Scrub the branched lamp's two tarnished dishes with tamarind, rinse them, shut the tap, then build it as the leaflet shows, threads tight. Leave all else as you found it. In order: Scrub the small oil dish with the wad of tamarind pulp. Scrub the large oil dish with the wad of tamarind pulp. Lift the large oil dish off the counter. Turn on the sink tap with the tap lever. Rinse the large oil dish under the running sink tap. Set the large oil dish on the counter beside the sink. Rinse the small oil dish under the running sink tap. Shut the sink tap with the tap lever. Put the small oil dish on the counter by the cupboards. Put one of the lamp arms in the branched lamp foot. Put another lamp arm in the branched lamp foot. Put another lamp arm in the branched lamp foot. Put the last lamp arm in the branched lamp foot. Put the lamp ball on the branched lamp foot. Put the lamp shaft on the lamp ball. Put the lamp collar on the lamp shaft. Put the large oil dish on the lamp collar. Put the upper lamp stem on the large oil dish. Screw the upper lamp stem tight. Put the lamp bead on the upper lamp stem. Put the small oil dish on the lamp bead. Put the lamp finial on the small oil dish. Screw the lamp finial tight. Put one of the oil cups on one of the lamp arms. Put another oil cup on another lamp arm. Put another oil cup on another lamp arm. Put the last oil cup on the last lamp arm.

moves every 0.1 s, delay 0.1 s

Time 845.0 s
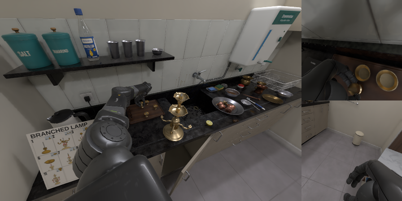C538 R621613091490594532595500530019t515530624i523564625m507564625r490540566l478539559e538556103 L475657430522597492592477467021t515471624i524435625m506436625r490460564l479461557e458579356 E557538

Lt501488497i499507499m500507498r500500497l501499498
Lt500492498i500505499m500505498l501499498
Lr500500497l500500498
Lr500500497l500500498
Li499504499l500500498
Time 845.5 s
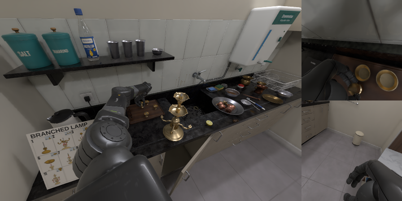C538 R621613091490594532595500530019t515530624i523564625m507564625r490540566l478539559e538556103 L474657430522597492592477467020t515472624i524436625m506436625r490460560l479460554e458579356 E557538

L501493500r500499497l500499498
L501480499e489486502
L503469493500505500500
L506466481500512501500t501491498r500499499l500499499
L509468470499518501500t501489497m500506498
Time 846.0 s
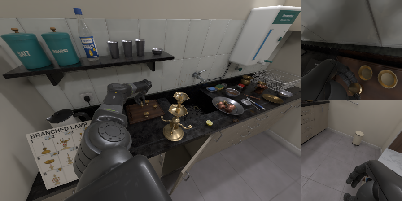C538 R621613090490594532595500530019t515530624i523564625m507564625r490540566l478539559e538556103 L475647427521597491589478461021t515472624i524436625m506436625r490459557l478459552e450572355 E557538

L510470465499520501500t501488497i499506498r500499499
L511472463499521500500t501487497r499498499
L512473464499521500500m499507498
L513472466499521501500t501488497
L514470469499521501500
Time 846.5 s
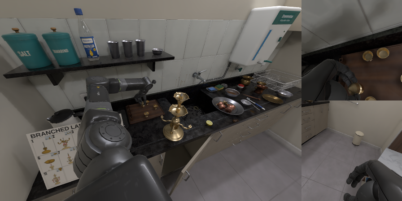C538 R621613091490594532595500530019t515530624i523564625m507564625r490540566l478539559e538556103 L480634409515598485572479433020t515471624i524436625m506436626r490457556l478458551e433561350 E557538

L515467472499521500500
L516464476499521500500
L519461481499522500500
L521458486499522500500
L523456491499521499500
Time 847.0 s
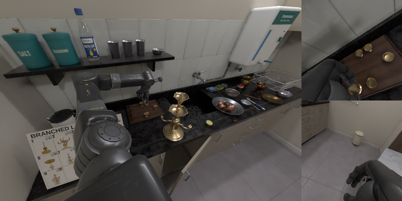C538 R621613091490594532595500530019t515530624i523564625m507564625r490540566l478539559e539556103 L488616398508598480543479412020t515471624i524436625m506436626r490457556l478458551e427556347 E557538

L525453495499521499500
L526452498499521499500
L527452499500521499500
L529454497500521499500
L530458493500521500500
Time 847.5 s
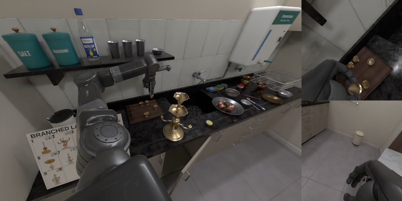C538 R621613091490594532595500530019t515530624i523564625m507564625r490540566l478539559e538556103 L500594396502598478510478403020t515471624i524436625m506436626r490457556l478458551e432557350 E557538

L531463488499521500500
L531467484499521500500
L532470479499521499500e523501510
L533474476500520500500e523498510
L534477472500520500500
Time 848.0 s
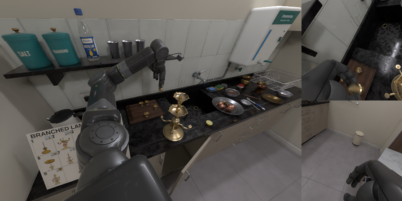C538 R621613091490594532595500530019t515530624i523564625m507564625r490540566l478539559e538556103 L515578387494597478475478406020t515471624i524436625m506436626r490457556l478458551e443559355 E557538

L535481469500521500500
L534482468500521500500
L534482468499521500500
L531484472499518500500
L524487479499514500500
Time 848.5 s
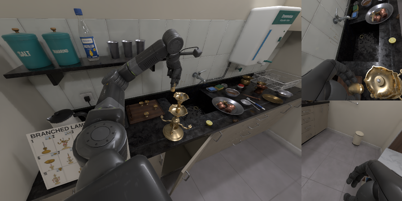C538 R621613091490594532595500530019t515530624i523564625m507564625r490540566l478539559e538556103 L531569372487597482445477420020t515471624i524436625m506436626r490457556l478458551e458558359 E557538

L515492487500509500500e513495502
L507496495e503495501
hold
Lt500488497m500507497
hold
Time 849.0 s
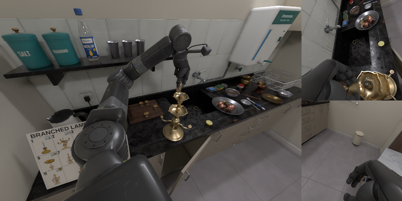C538 R621613091490594532595500530019t515530624i523564625m507564625r490540566l478539559e538556103 L535567368486597483439478424020t515471624i524436625m506436626r490457556l478458551e461557360 E557538

hold
L503500500499500500500
L505501499
L506502498
L506502499
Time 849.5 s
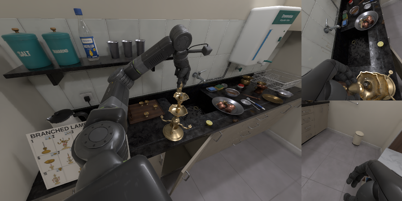C538 R621613091490594532595500530019t515530624i523564625m507564625r490540566l478539559e538556103 L536567367486597482439477424020t515471624i524436625m506437625r490457556l478458551e462557360 E557538

L506501499
L506501499499500500500
L506502498
L506502498e502497501
L504503499e500496500
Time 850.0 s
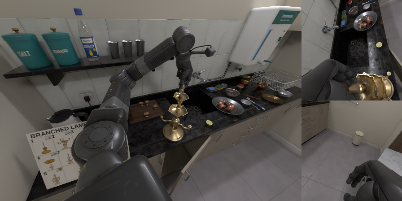C538 R621613091490594532595500530019t515530624i523564625m507564625r490540566l478539559e538556103 L539568366486597481439476425020t515471624i524436625m506437625r490457556l478458551e464557360 E557538

L502504501e497497500
L501506501e496499500
L500506502
L500505502
L500505502
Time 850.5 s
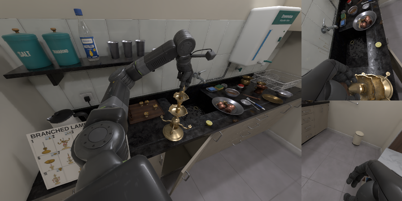C538 R621613091490594532595500530019t515530624i523564625m507564625r490540566l478539559e538556103 L539571366486597481439476424020t515471624i524436625m506437625r490457556l478458551e462557360 E557538

L501505501
hold
L500499502
hold
hold
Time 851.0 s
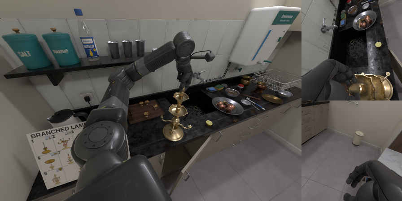C538 R621613091490594532595500530019t515530624i523564625m507564625r490540566l478539559e538556103 L539572366486597481439476425020t515472624i524436625m506437625r490457556l478458551e462557360 E557538

hold
hold
hold
L500501502t500490497i499504499m500505498
Lt500496499i500502500m500502499
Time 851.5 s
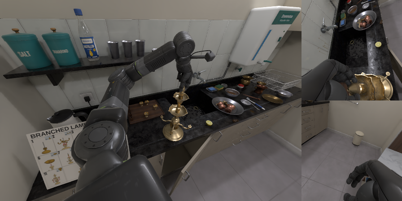C538 R621613091490594532595500530019t515530624i523564625m507564625r490540566l478539559e538556103 L539572366486597481439477425020t515472624i524436625m506437625r490457556l478458551e462557360 E557538

Lt500501500i500499500m500499500
Lt500501500i500499500m500499500
Lt500502500i500498500m500498500
Lt500502500i500498500m500498500
Lt500505500i500495500m500494500r500501501l500500501
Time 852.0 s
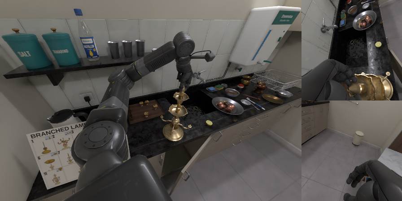C538 R621613091490594532595500530019t515530624i523564625m507564625r490540566l478539559e538556103 L539572366486597481439477424025t515474624i524433625m506434625r490457556l478458551e462557360 E557538

L501500501t500503500i500496500m500495500r500502504l501502503
Lr500501503l500501503
Lr500501506l501502505
Ll500500503
Lr500500504l500500503
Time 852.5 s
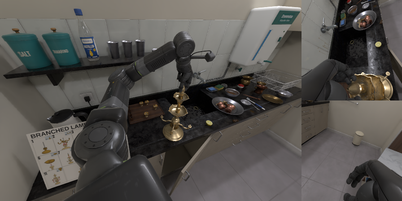C538 R621613091490594532595500530019t515530624i523564625m507564625r490540566l478539559e538556103 L539572366486597481439477424033t515477624i524430625m506429625r490459562l478460556e462557360 E557538

Lr500500502l500500502
Lr500500502
hold
Ll501500501
L500500502501501499500r500501501
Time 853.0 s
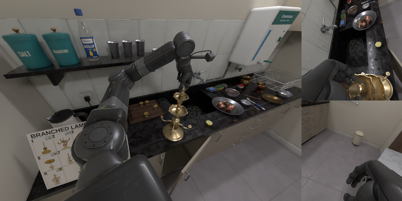C538 R621613091490594532595500530019t515530624i523564625m507564625r490540566l478539559e538556103 L539572366486597481439477424033t515477624i524430625m506429625r490459565l478460559e462557360 E557538

L500500501504501497500
L499500500507500494500l500501501
L499500499510500492500
L498499499511500491500
L499499499509501493500
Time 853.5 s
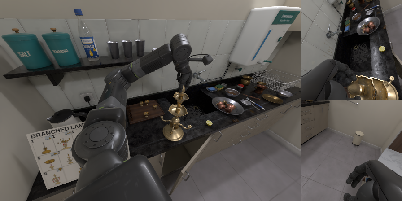C538 R621613091490594532595500530019t515530624i523564625m507564625r490540566l478539559e538556103 L539572365495600494437492423033t515477624i524430625m506429625r490460566l478461560e456558359 E557538

L499500500506501495500
hold
L501500502501500499500
L501500502
hold
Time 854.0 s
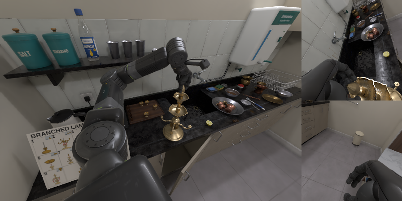C538 R621613091490594532595500530019t515530624i523564625m507564625r490540566l478539559e538556103 L539572365500600500436500423033t515477624i524430625m506429625r490460566l478461560e453558358 E557538

hold
hold
hold
L500501503
hold
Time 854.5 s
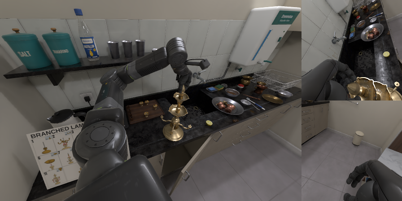C538 R621613091490594532595500530019t515530624i523564625m507564625r490540566l478539559e538556103 L539572365500600500436500423033t515477624i524430625m506429625r490460566l478461560e453558358 E557538

hold
hold
hold
Le497495500
Re500499501 Le494489499
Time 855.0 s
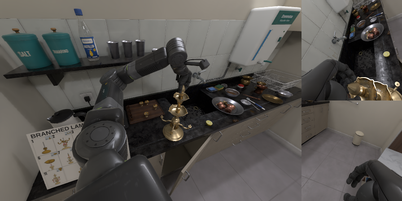C538 R621613091490594532595500530019t515530624i523564625m507564625r490540566l478539559e538557103 L539572366499600500436499423033t515477624i524430625m506429625r490460566l478461560e453558358 E557538

Le493485497
Le492486497
Le494486497
hold
Le496490498
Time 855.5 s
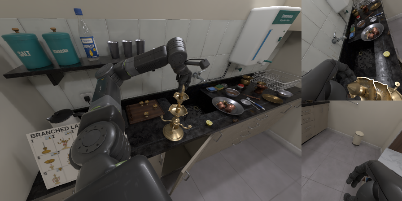C538 R621613091490594532595500530019t515530624i523564625m507564625r490540566l478539559e538556103 L539571366500600500436500423033t515477624i524430625m506429625r490460566l478461560e450551357 E557538

Le495486497
hold
Le496489497
Le496489497
hold
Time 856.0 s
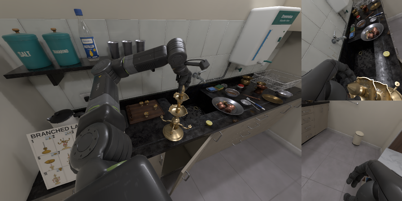C538 R621613091490594532595500530019t515530624i523564625m507564625r490540566l478539559e538556103 L539572366499600500436500423033t515477624i524430625m506429625r490460566l478461560e448546356 E557538

hold
hold
L500500502500499500500t500499500i500502500m500502500
L500500502500488500500t500498500
L500500501500474500500t501492498i499504499m500504498r500500499l501499498e516487502
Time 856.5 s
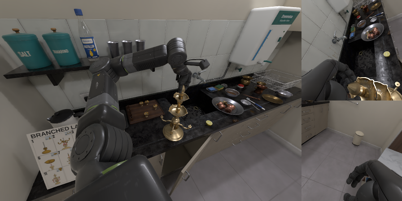C538 R621613091490594532595500530019t515530624i523564625m507564625r490540566l478539559e538556103 L538572366500600500440500420031t515476624i524431625m506430625r490460566l478461560e448545356 E557538

L501500501500464500500t501500500i500501500m500501500r501500500l501500500
L502499501500463500500t500495499i499503499m500503499r500500499l500500499
L502500501500472501500t501490498i499505499m500505499r500500497l500500498
Lt501482495i499509498m500509497l501500497
L500500502500510500500r500500497l501499497
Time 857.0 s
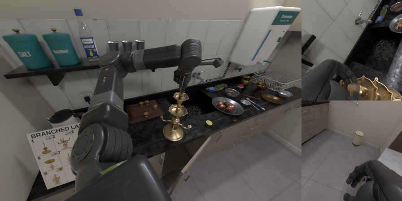C538 R621614091490594532595500530019t515530624i523564625m507564625r490540566l478539559e538556104 L539572365499600500483500401020t514471623i523435625m506435624r490460563l479461557e458539357 E557538

L499500503500533500500t503484496i499509498m500507498r500500497l501499498
L499500503499547500500l500500498
L500501503499551500500t502483495i499509498r500500497l500500498
L500501502499551500500i499511497m500507498l500500498
L500501502500552499500t500483495r500499497l500499498e477513494
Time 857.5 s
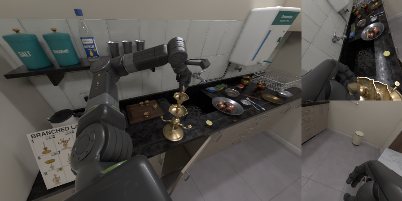C538 R621613091490594532595500530019t515530624i523564625m507564625r490540566l478539559e538556103 L539572366499600499425499434019t516470624i524435625m506436624r490460559l479460554e446547355 E557538

L501501502500552499500
L500501502499552499500
L500501502499552500500r500499499l500499498
L500501502499552500500
L500501502499552500500e523491506
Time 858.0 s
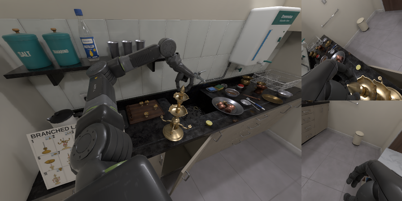C538 R621614091490594532595500530019t515530624i523564625m507564625r490540566l478539559e538556103 L539572366499600500401499515019t516470624i524435625m506436625r490459557l478459551e445548355 E557538

L500501502499551500500m500508497r499499499
L500501502499551500500
L500501502499551500500
L500501502499552500500t501485495i498510497m499507497r500499499
L500501502499551500500t501487496i499509498e547491502
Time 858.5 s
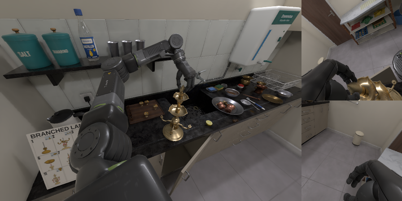C538 R621613091490594532595500530019t515530624i523564625m507564625r490540566l478539559e538556103 L539572366500600500447500585019t515469624i524435625m506436625r490458556l478459551e463544359 E557538

L499501502500537500500t500494499i500504499m500503499
L499501502t500501500i501500500m501500500r500501500
L499501502500490501500t500501500i500499500m501499500
L498501502500467501500t500501500i500498500m500498500
L498501502500452500500t500501500
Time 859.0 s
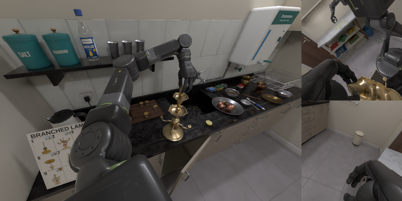C538 R621614091490594532595500530019t515530624i523564625m507564625r490540566l478539559e537556103 L538572366499600499460500592023t515472624i524433625m507434625r490458556l478459551e466544359 E557538

L499500502501448500500
L500500501501447500500e455505493
L501500501501447499500i499500500
L501500501500447499500m500503499
L501499502500448499500
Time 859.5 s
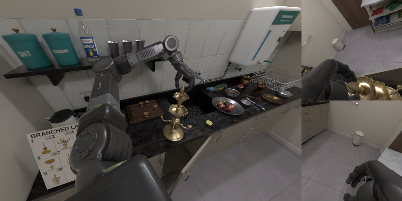C538 R621613091490594532595500530019t515530624i523564625m507564625r490540566l478539559e538556103 L538572366498600500404498529026t515472624i524432626m506432625r490458556l478459551e447547356 E557538

L501499502500448499500m500503499
L501499501501448499500i500501499m500503499
L501500500501449499500
L501499500501449500500
L501499501500449500500e515484503
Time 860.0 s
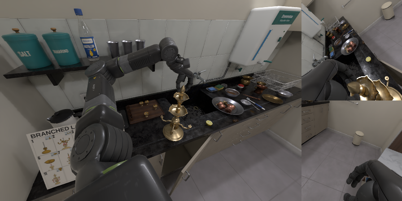C538 R621613091490594532595500530019t515530624i523564625m507564625r490540566l478539559e538556103 L538572366499600500416499446024t515472624i524432625m506434624r490458556l478459551e443548355 E557538

L502499501500449500500
L502500501500449500500
L502501501500449500500i500499501m500500501r500501507l501502506
L501501502500463501500t500496500i500505501m500503501r500501510l501502509
Lt500501501i500503501m500498501r500501509
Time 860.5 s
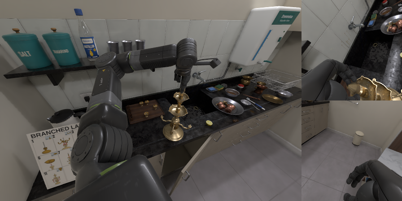C538 R621613091490594532595500530019t515530624i523564625m507564625r490540566l478539559e538556103 L539572366500600500480500402024t514473624i524432626m506435625r490460562l479461556e457539357 E557538

L500501502500509501500t501501500i500505500
L499501502499532500500t502496499i500502499m500502499l500500501
L499501502499547500500t502488497i499505498m500507498r500500498l500500499
L499501502499551500500t501481495i499508498m499510497r500500497l500500497e465518494
L500501502500552500500t500480494i498510497m499509497
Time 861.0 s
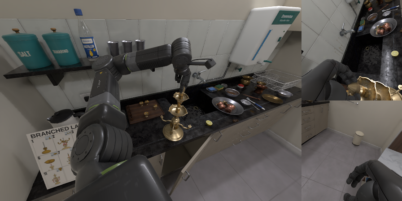C538 R621613091490594532595500530019t515530624i523564625m507564625r490540566l478539559e538556103 L539572366499600499437499423020t516471624i524435625m506437625r490460564l479461558e448544356 E557538

L500501501499552499500i498511497r500500497l501500497
L500501502499552499500t499482494r500500497
L500501502499552499500m500509496l501499498
L500501502499552500500r500500497l500499498
L500501502499552500500
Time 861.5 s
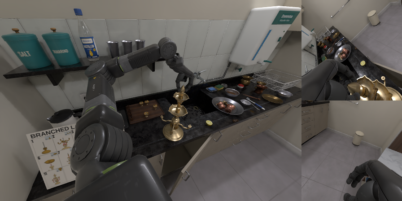C538 R621613091490594532595500530019t515530624i523564625m507564625r490540566l478539559e538556103 L538572366499600500400499497019t515470624i523435626m506436625r490460560l479460554e443548355 E557538

L500501502499552500500t499483494r500499497l500500498e522492506
L500501502499552499500
L500501502499552500500r500499498l500499498
L500501502499552500500
L500501503499552500500e547490505
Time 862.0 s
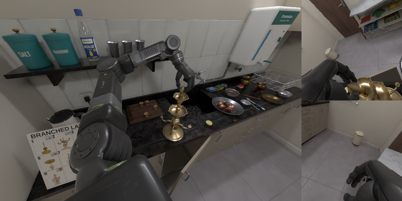C538 R621614091490594532595500530019t515530624i523564625m507564625r490540566l478539559e538556103 L538572366500600500433500574019t514470624i523435626m506436625r490459557l478459552e458545358 E557538

L500501503499550500500r499499499l500499499
L500500502500536500500
L500501502500518501500
Lr500498499
hold
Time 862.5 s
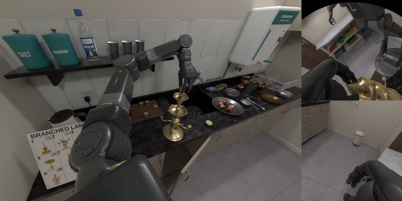C538 R621614091490594532595500530019t515530624i523564625m507564625r490540566l478539559e538556103 L539572366500600500477500597019t513470624i523435625m506436625r490458556l478458551e471543359 E557538

hold
L499500502500500500500t501490497i499507498m500506498r500501500
L499500502500501500500t500498500i500501500m500501500r500501500
L499501503500494500500t500501500i500499500m500499500
L500501503500476500500t500501500i500498500m500499500
